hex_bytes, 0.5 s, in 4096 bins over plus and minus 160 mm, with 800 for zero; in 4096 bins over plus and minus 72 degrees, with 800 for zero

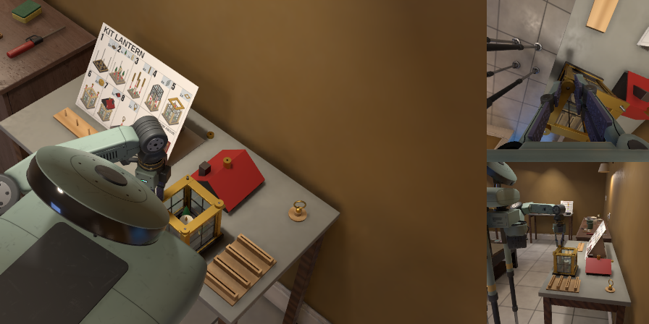R -130 1327 1008, 0 100 0, 33 0 94, 23. Base. Camera 1504, 6 75 65, 100 -8 0

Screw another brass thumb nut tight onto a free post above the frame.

8018098028018027F4FF2800800800
